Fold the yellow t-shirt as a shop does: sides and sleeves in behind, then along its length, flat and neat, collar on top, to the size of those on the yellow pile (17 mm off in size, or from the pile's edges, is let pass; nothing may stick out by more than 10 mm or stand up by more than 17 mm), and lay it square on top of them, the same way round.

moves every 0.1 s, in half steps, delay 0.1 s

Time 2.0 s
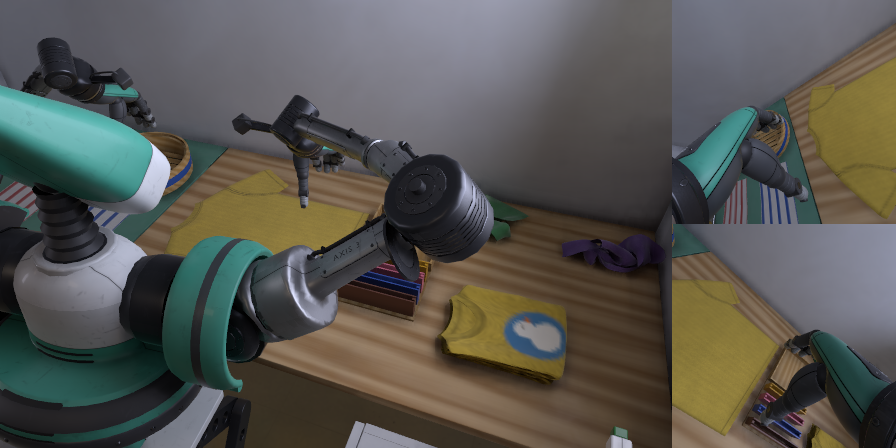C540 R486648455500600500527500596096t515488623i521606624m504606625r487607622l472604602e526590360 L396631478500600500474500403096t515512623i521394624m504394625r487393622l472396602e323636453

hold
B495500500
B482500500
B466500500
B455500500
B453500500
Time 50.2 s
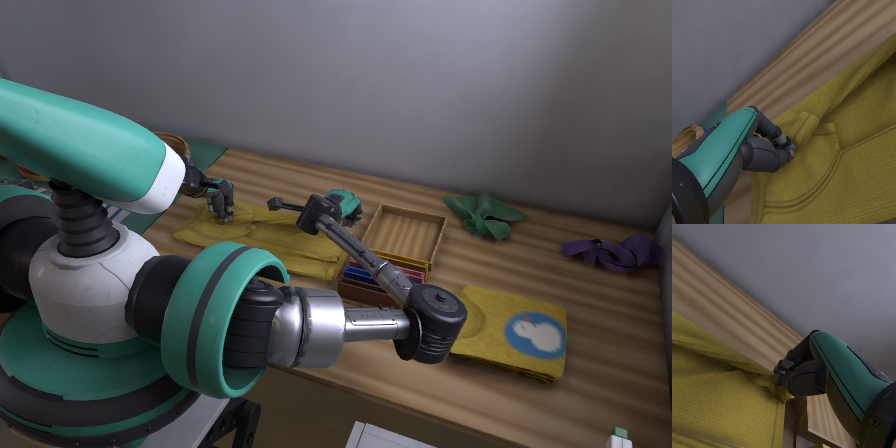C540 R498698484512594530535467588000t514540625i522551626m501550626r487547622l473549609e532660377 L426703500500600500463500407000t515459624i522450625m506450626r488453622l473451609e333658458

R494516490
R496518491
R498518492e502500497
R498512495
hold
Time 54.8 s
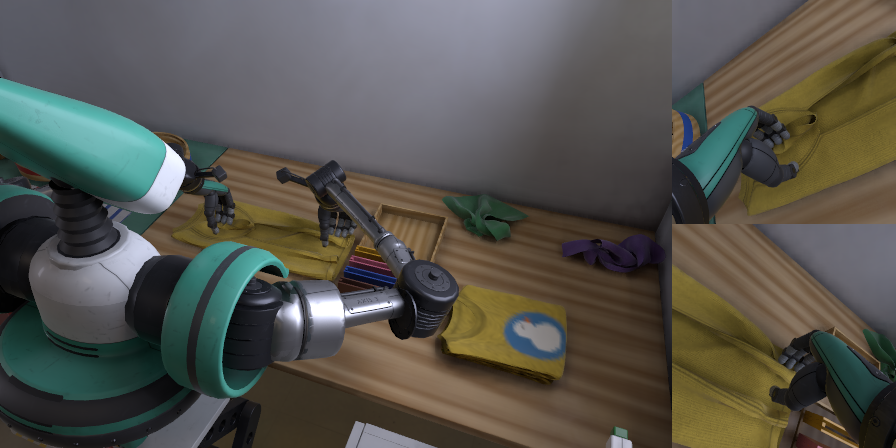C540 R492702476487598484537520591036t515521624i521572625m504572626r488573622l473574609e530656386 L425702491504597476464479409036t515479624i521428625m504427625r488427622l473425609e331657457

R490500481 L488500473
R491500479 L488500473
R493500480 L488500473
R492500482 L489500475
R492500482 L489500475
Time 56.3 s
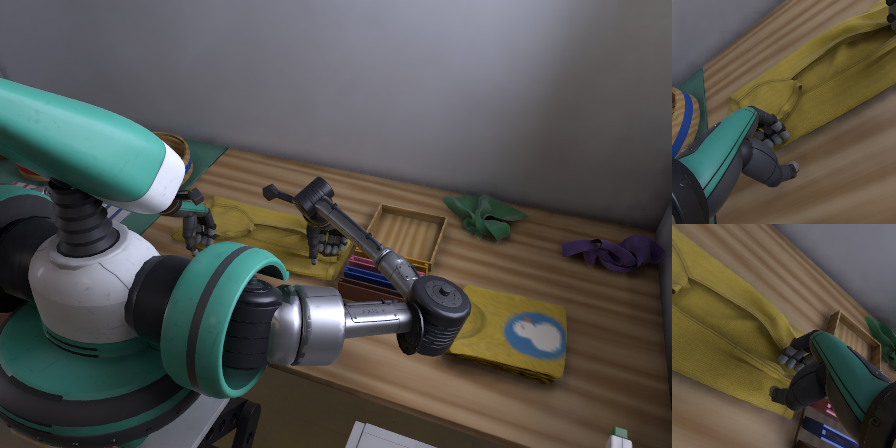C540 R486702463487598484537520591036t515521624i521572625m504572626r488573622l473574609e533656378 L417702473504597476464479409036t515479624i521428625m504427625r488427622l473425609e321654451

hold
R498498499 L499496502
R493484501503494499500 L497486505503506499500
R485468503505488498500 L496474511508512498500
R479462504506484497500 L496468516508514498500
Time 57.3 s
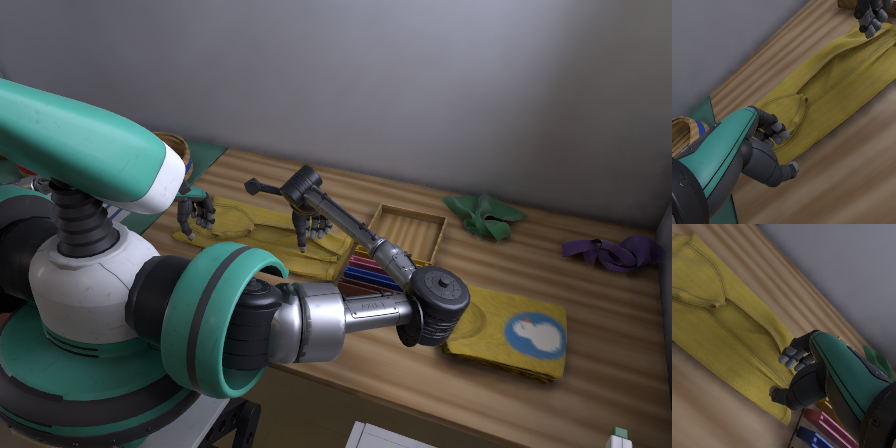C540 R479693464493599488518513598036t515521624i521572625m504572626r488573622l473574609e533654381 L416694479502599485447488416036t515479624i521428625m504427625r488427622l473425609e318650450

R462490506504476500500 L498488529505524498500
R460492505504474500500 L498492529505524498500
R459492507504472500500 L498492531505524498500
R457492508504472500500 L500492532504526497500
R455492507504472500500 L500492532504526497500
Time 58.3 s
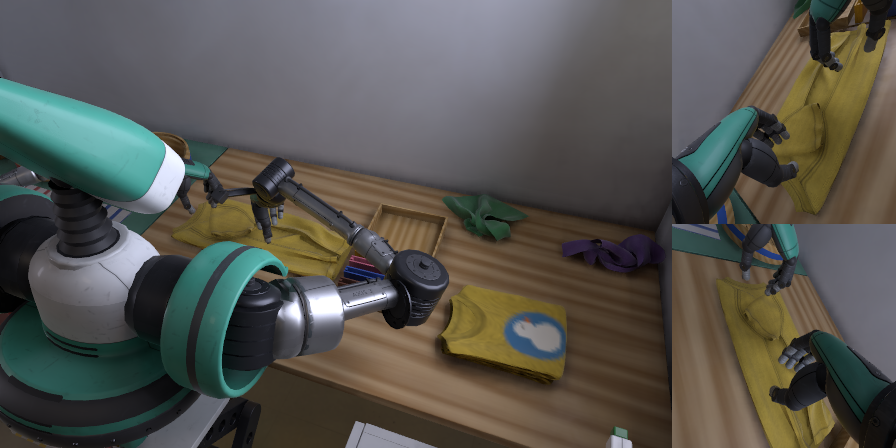C540 R455689469499600494467505594036t515521624i521572625m504572626r488573622l473574609e527656392 L415690496499600494413496450036t515479624i521428625m504427625r488427622l473425609e318648451

R448496510504470500500 L502496533505528498500
R447496509504470500500e480496532 L501498531505528498500
R446498511505470498500 L500498528506528497500
R447498514504470500500 L499498530505528498500
R447500514504472500500 L500500528504528500500e522500514
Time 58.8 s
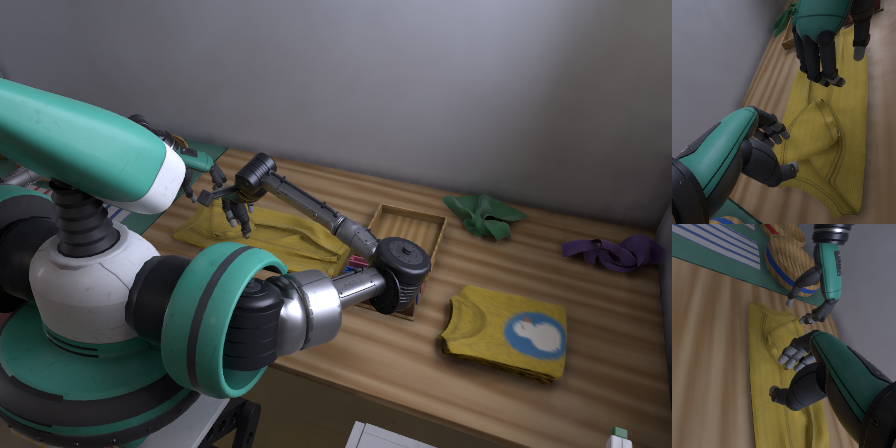C540 R441688472500600499442501581036t515521624i521572625m504572626r488573622l473574609e521656400 L415689505500600499403500474036t515479624i521428625m504427625r488427622l473425609e322650454

R447502516502476501500 L501502526503526499500
R447504516500478500500 L501504526501526498500
R447508516500476500500 L500506525500526500500
R446510518502476501500 L501508523500526500500
R448512519501478503500 L502510522500526500500
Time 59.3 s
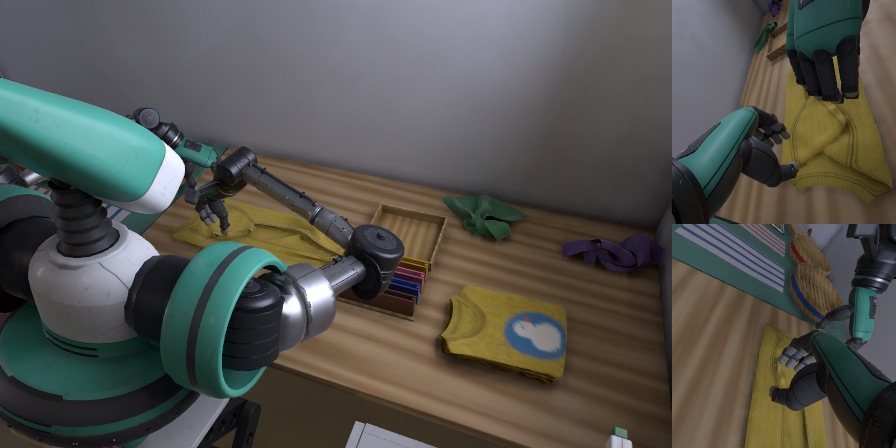C540 R427690476501600499425501566036t515521624i521572625m504572626r488573622l473574609e511656409 L415690512500600500400500499036t515479624i521428625m504427625r488427622l473425609e329651458

R450512520502480501500 L502512522500524500500
R450514520500480500500 L501512519502524501500
R453514519500480500500 L502512517502522501500
R453514517502482501500 L502512517500520500500
R455514518502482501500 L500512516500520500500
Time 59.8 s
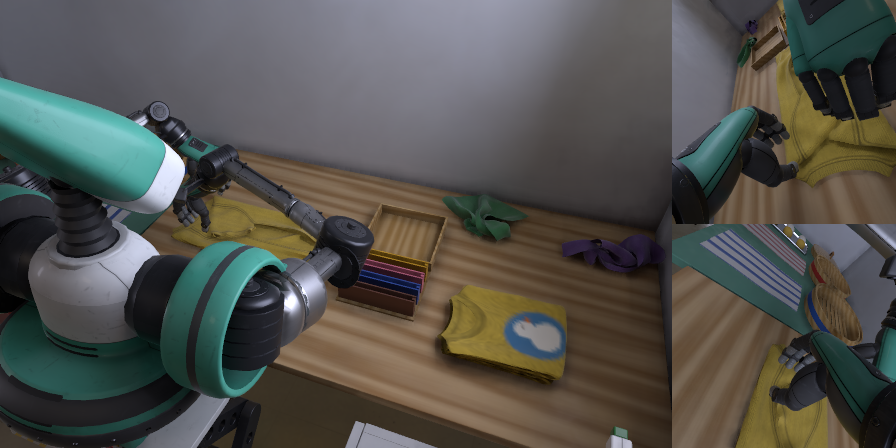C540 R413693482500600499413501550036t515521624i521572625m504572626r488573622l473574609e499657417 L416694517500600500402500521036t515479624i521428625m504427625r488427622l473425609e338653462

R458516518500482500500 L501512514502520501500
R461514517500484500500 L501512514502518501500
R467512514502488501500 L502510513500514500500
R480506507502494501500 L502504505500508500500
hold
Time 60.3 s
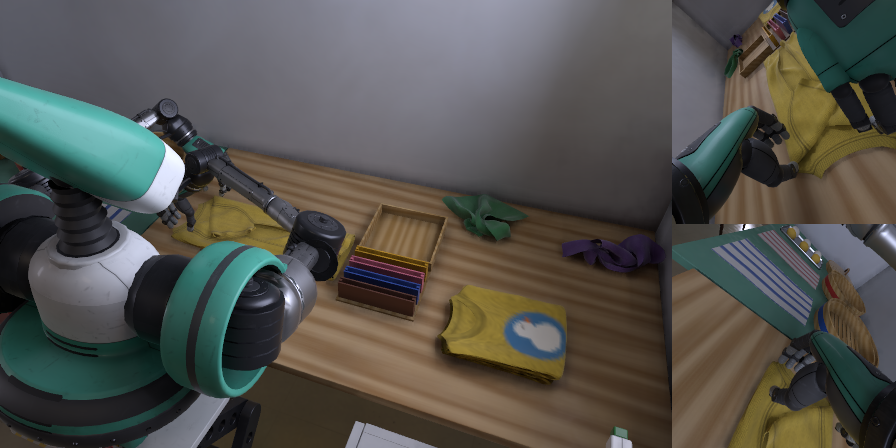C540 R403697486500600500407500537036t515521624i521572625m504572626r488573622l473574609e487657422 L416697521500600500407500536036t515479624i521428625m504427625r488427622l473425609e347653465

hold
hold
hold
hold
R499506502 L500506500
R500518504 L503518499
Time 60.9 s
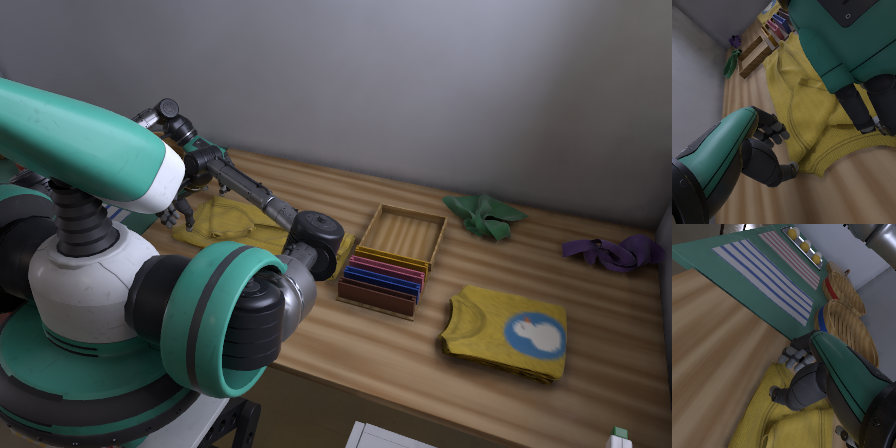C540 R403697486500600500407500537036t515521624i521572625m504572626r488573622l473574609e486658422 L416697521500600500407500537036t515479624i521428625m504427625r488427622l473425609e347653465

R501528507500498500500 L504528497500502500500
R501532507 L504530497
R500526504 L503524499
R499516502 L503516499
R500508500 L501508498
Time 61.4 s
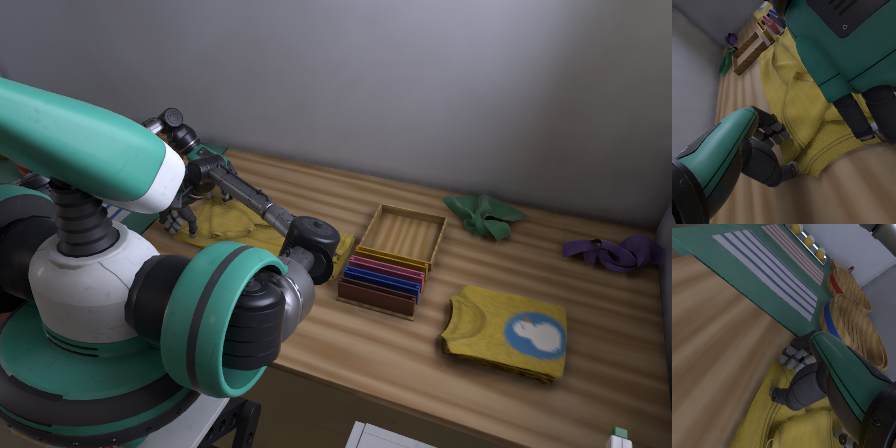C540 R403704488500600500407500537036t515521624i521572625m504572626r488573622l473574609e484660421 L417704521500600500407500538036t515479624i521428625m504427625r488427622l473425609e349655465

R501506498 L501506498
R501508498 L500506500
R500508500 L500506500
R500508500 L500506500m500500501
R500510500 L500506500
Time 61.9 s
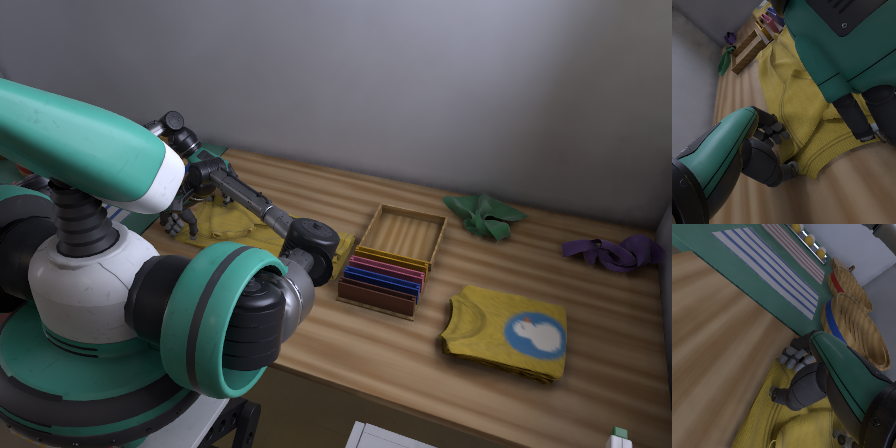C540 R403706488500600500407500537036t515521624i521572625m504572626r488573622l473574609e484661421 L417706520500600500407500538036t515479624i521428625m504428625r488427622l473425609e349656465

L499506502
R500508500 L499506502
Rt500501500
Rm500501499
hold
Rm499501500
hold
R503508499t500505500i500496500m500496500r500494500l500495500 L500506500t500495500i500504500m500505500r500505500l500505500
R505508498 L503508499
R507508499i500496500m500495500r500494500l500495500 L505506498i500505500m500505500r500505500l500505500
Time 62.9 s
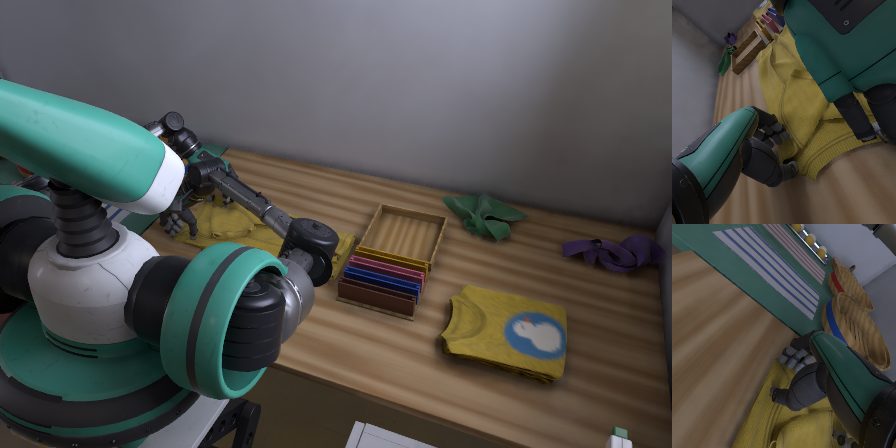C540 R403706487500600500407500537035t514522624i521572625m504572625r488572622l473573609e484661421 L417706520501600500407500538034t515478624i521429625m504429625r488428622l472426609e349656465

R505508498t501504500i500495500m500496500r500494500l500495500 L505506498t500496500i500504500m500505500r500505500l500505500
R505508498t500504500m500496500r500494500l500495500 L505508498i500504500m500504500r500505500l500505500
R507508499i500495500m500496500r500494500l500495500 L505508498t500496500i500504500m500504500r500505500l500505500
R508508498t501504500i500495500m500496500r500494500l500495500 L506506497t500496500i500503500m500504500r500505500l500505500
R508508498t501504500i500495500m500496500r500494500l500495500 L508506498t500496500i500503501m500503501r500505500l500505500
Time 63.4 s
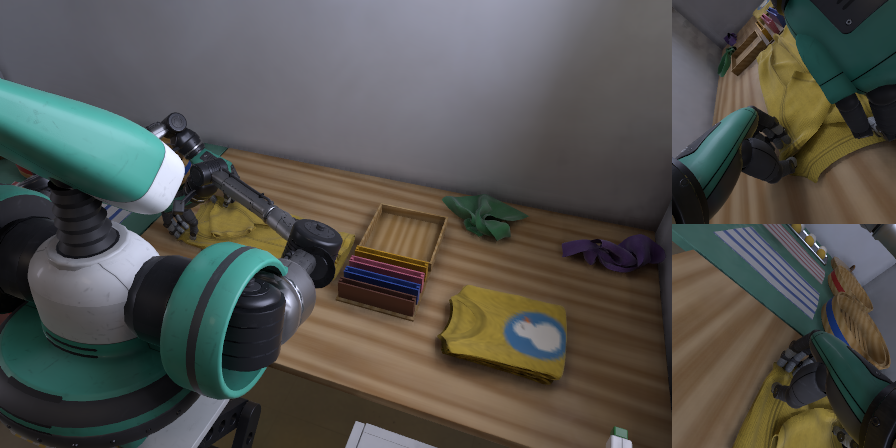C540 R404706487500600500407500537023t514527624i521565625m504565625r488561622l472565609e485661420 L419706519501600500407500538019t515472624i521437625m504437624r488437622l472435609e350656465

R508508498t501504500i500495500m500495500r500494500l500495500 L508508498t500496500i500503501m500503501r500505500l500505500
R508508498i500494500m500495500r500494500l500495500 L505508498t499496500i500503501m500503501r500505500l500505500
R508508498t500503500i500494499m500495500r500494499l500495500 L506508497t499495500i500504501m500503501r500505500l500506500
R508508498t501503500i500493499m500495500r500494499l500495500 L508508498t500494500i500504501m500503501r500505500l500506500
R507508499t501503501i500493500m500495500r500495500l500494500 L508508498t500494500i500505500m500504501r500506500l501506500
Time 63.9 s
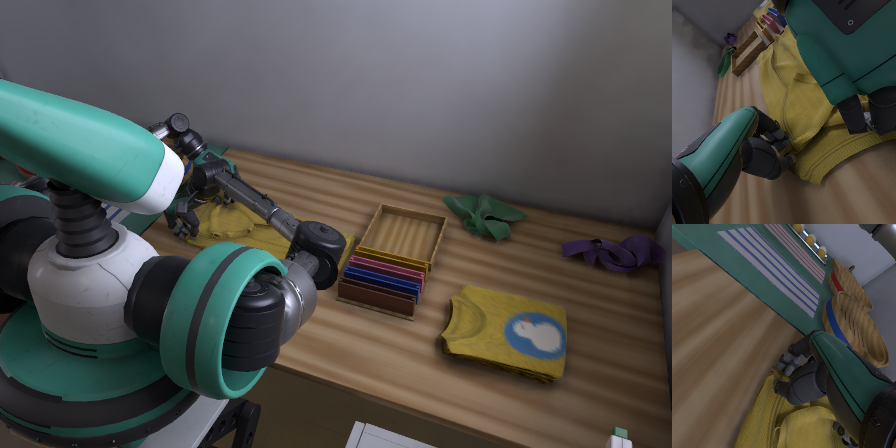C540 R406706486500600500407500537011t514533624i521558626m504559625r487552622l472557609e487662420 L421706519500600500407500538007t515467625i521445625m504445625r488445622l472443609e351657465

Rt501504501m500494500l500494500 Lt500492499i500505499m500504500r500506500l501506500
R504510500t500505500i500491498m500494499 Lt500491499i500505499m500504500r500505500
Rt500507499i500495498m500493499 L500506500t500496499m500504500
R504510500t500503499m501493499l501499500 Lm500504500
Rt500504499i499495498m501497499 L499508502t502480493i499507497m500503498
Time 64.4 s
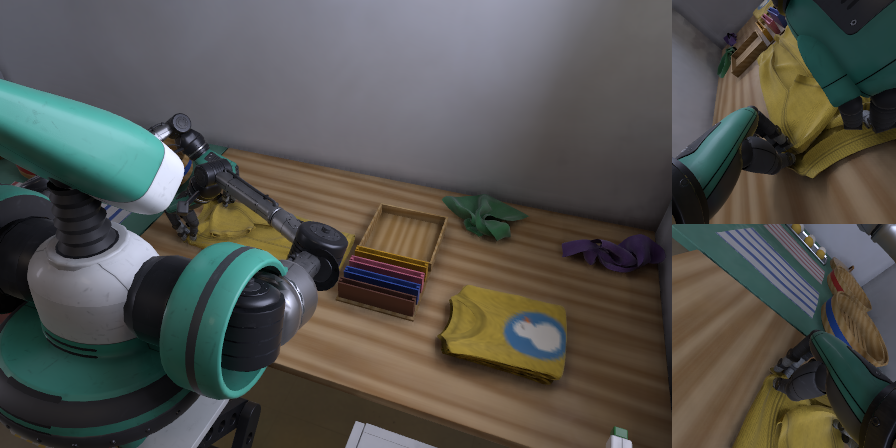C540 R406705486500600500407500537004t515534625i522554627m503554626r487547622l472549609e487662420 L422706518500600500407500538000t515466626i521451625m504450625r488453622l473451609e351657465

Rt502517495i498487496m501495497 Lt503467487i498513494m500505496
Rt503530488i498481493m501492495 Lt505458480i498518491m500508495
Rt505538481i497476489m501489493 Li500520491
Ri499476489
Rm500488494 Lt506461480i499521490
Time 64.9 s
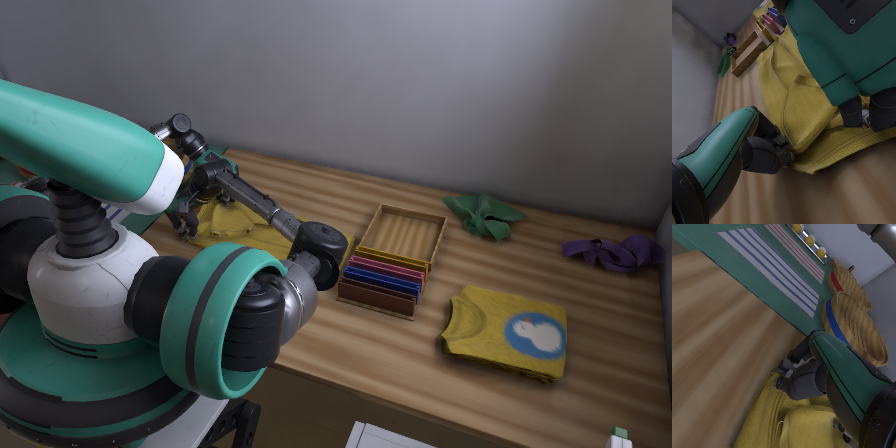C540 R406705486500600500407500537001t514537625i521553626m505553626r487547622l473549609e487662420 L422706518500600500407500538000t514462625i520450626m502452624r488453622l473451609e351657465

Lm503508496
Li498521490
hold
Rt506536482
Ri498476489
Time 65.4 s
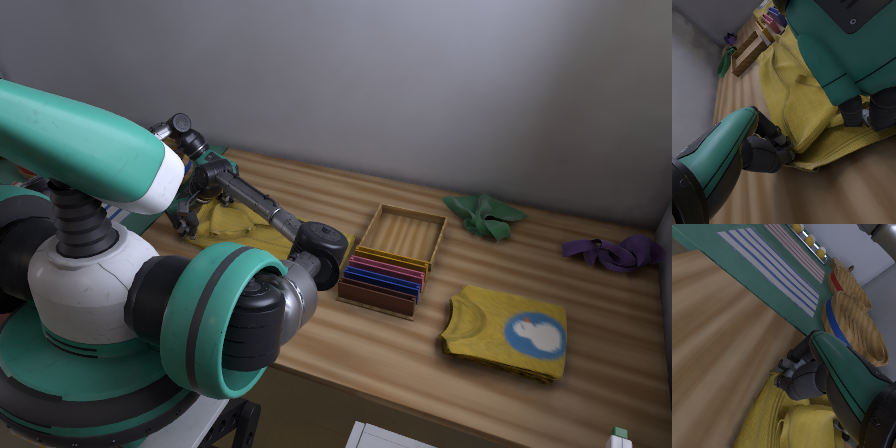C540 R406706486500600500407500537000t514538624i521553626m502551626r488547622l473549609e488662419 L422706518500600500407500538000t516461625i522450626m505451625r488453622l473451609e351657465

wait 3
R501498498 L496498500
R499488497 L490486501
R498476499 L488476505
R496468500 L488470505
R495466497500502500500 L489466503
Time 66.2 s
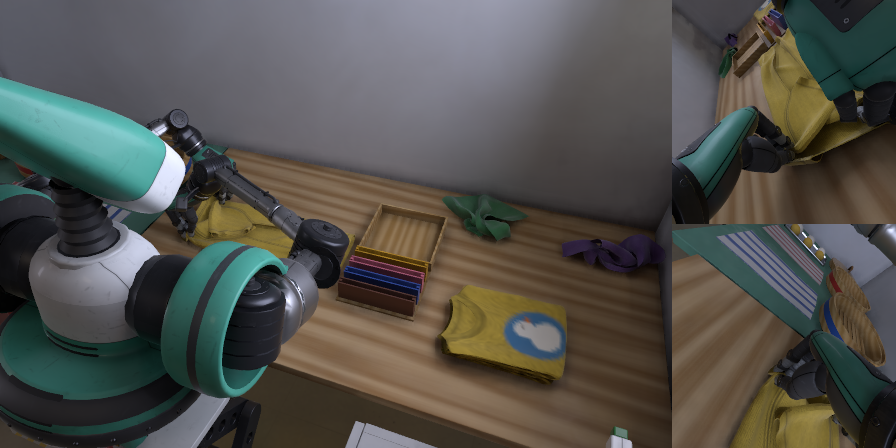C540 R406702486500600500407500537000t514539624i522553626m502550625r488547622l473549609e488661420 L420703519500600500407500538000t516461625i522450626m505450625r488453622l473451609e350656465

R495464497 L490464501499498502500
R496462500 L492464502
R496462503 L493462501
R496460503 L495460502
R496458503 L495458502
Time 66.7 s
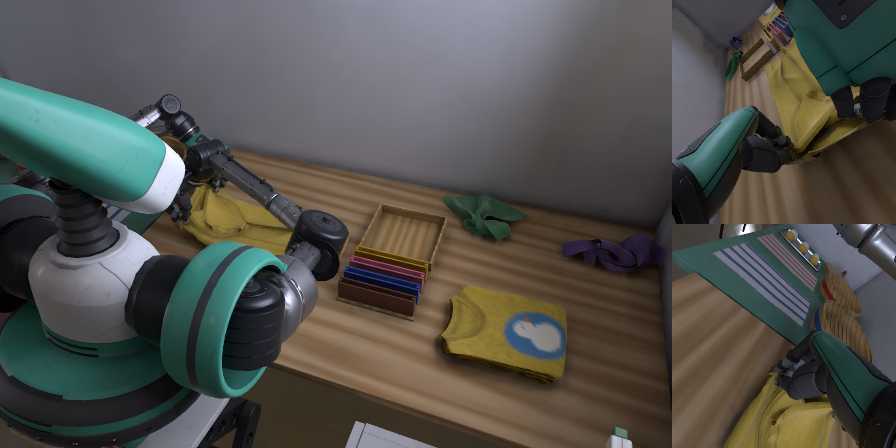C540 R405691486500600500407500538000t514539624i522553626m502550625r488547622l473549609e487656422 L418692520499600500407499537000t516461625i522450626m505450625r488453622l473451609e348652466

R495456502 L496454503
R496456500 L497454501
R498454499 L499454502
R500454500 L500454500
R505452498 L504452497
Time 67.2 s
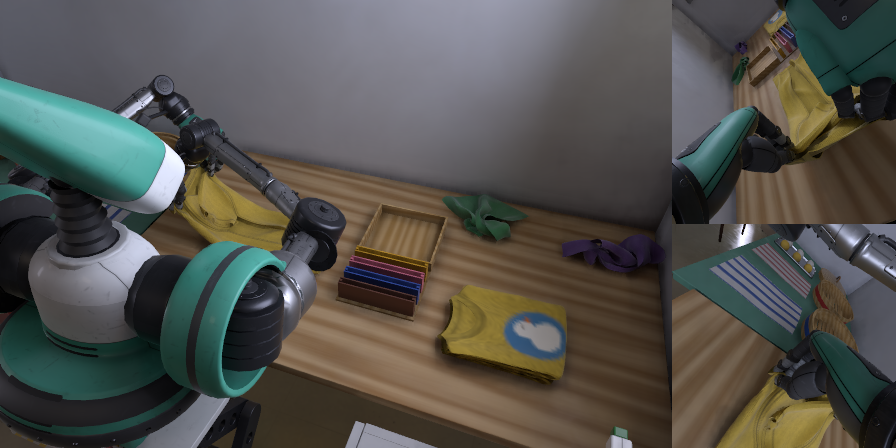C540 R404680486500600500407500538000t514539624i522553626m502550625r488547622l473549609e487652424 L417681520499600500407500537000t516461625i522450626m505450625r488453622l473451609e348648467

R511454497e509474505 L509450496
R515460494 L515458494
R519468490 L518466492e508480507
R527476488 L527476488
R537482487 L536480486
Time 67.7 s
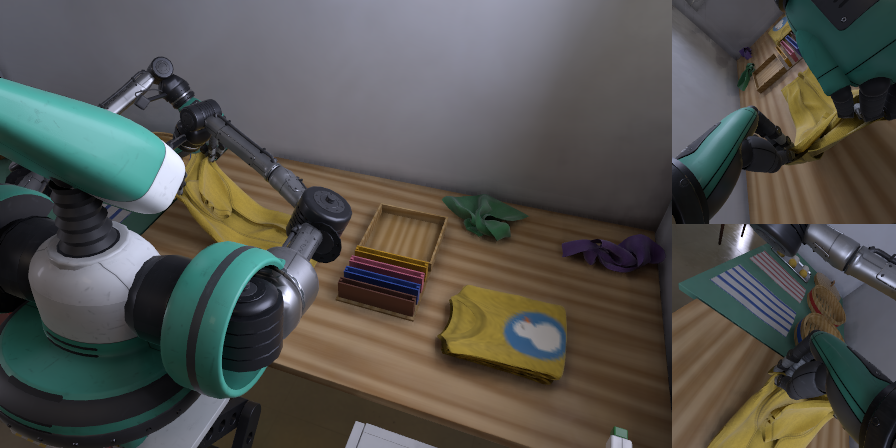C540 R408670485500600500407500538000t514539624i522553626m502550625r488547622l473549609e489647424 L421670519499600500407500537000t516461625i522450626m505450625r488453622l473451609e350644468

R541488484 L542486482
R543492481 L542490482
R540496481 L542496482
R537498484 L538498485
R535500487 L534500485
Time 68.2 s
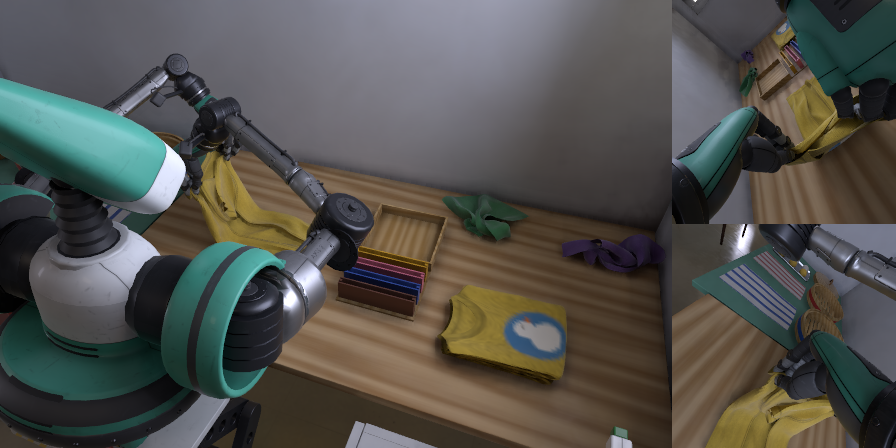C540 R418668480500600500407500538000t514539624i522553626m502550625r488547622l473549609e498648421 L432667514499600500407500537000t516461625i522450626m505450625r488453622l473451609e355643469

R533500486 L531500485
R530502487 L531502485
R530502487 L530502487
R527502488498500499500 L527504488
R522504489 L525504489
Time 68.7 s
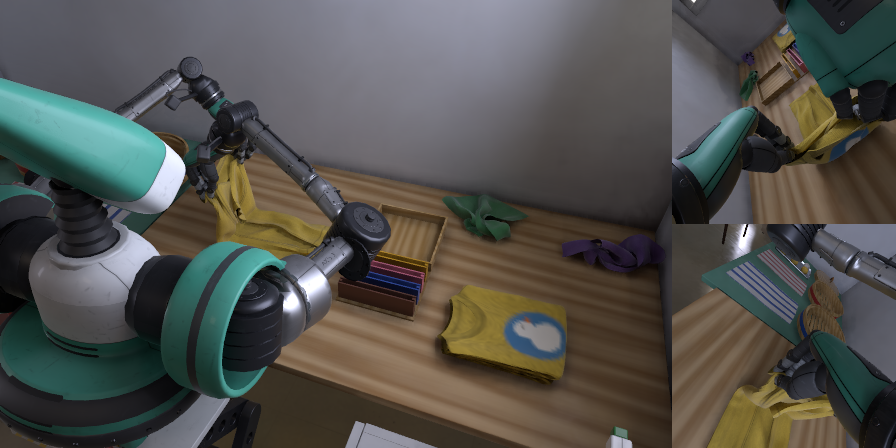C540 R427668477500600500407500538000t514539624i522553626m502550625r488547622l473549609e505650416 L440668511499600500407500537000t516461625i522450626m505450625r488453622l473451609e360643470

R515504494 L513502493
L504500497
L500500500
hold
hold
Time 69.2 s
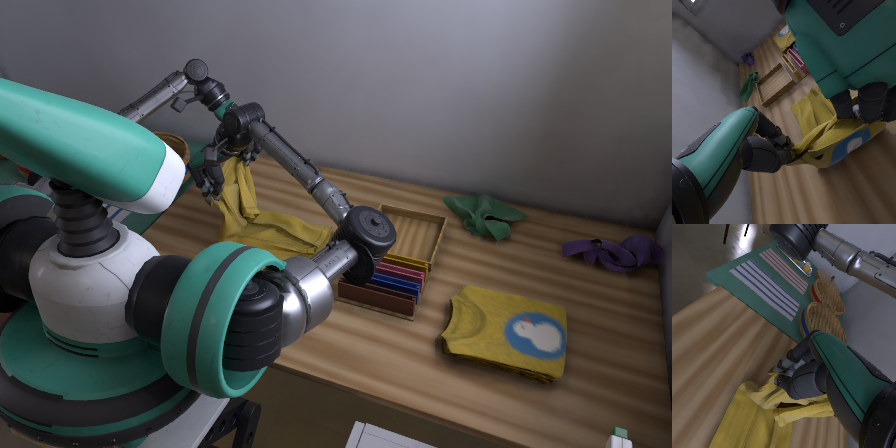C540 R430669476500600499407500538000t514539624i522553626m502550625r488547622l473549609e508650414 L443668510499600500407500537000t516461625i522450626m505450625r488453622l473451609e362643470

hold
hold
hold
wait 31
R501498498 L501500498
R510500494 L510500494
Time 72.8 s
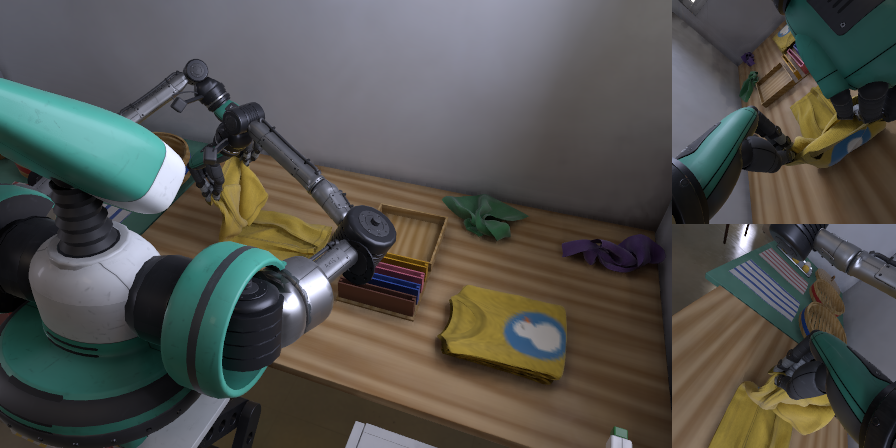C540 R430669476500600499407500538000t514539624i522553626m502550625r488547622l473549609e507650415 L443668510499600500407500537000t516461625i522450626m505450625r488453622l473451609e362643470

R520502488e519498486 L522502489
R528504486 L528504486
R534504485 L532506484
R535508483 L533508482501502498500
R537510484500498500500 L535510483
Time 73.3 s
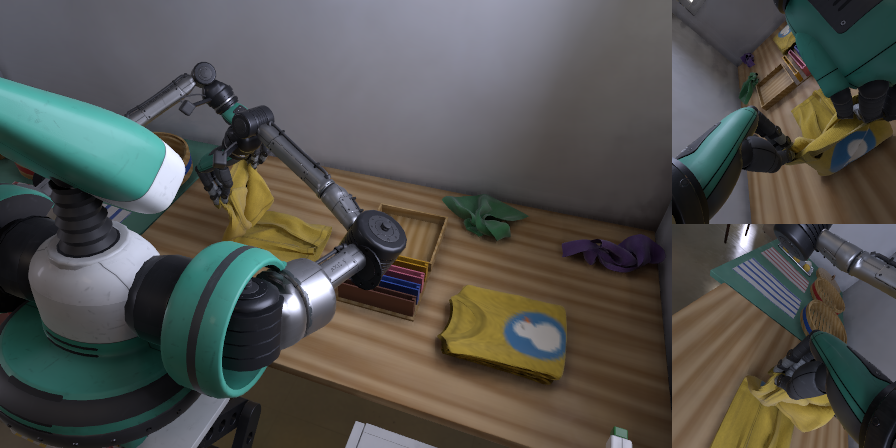C540 R436670473500600500407500538000t514539624i522553626m502550625r488547622l473549609e514651409 L449670507499600500407500537000t516461625i522450626m505450625r488453622l473451609e366644470

R539514483 L538514482e519500499
R540514481 L540516481
R540518481 L540516481
R539522483500500500500 L540522481
R539526483 L539526483
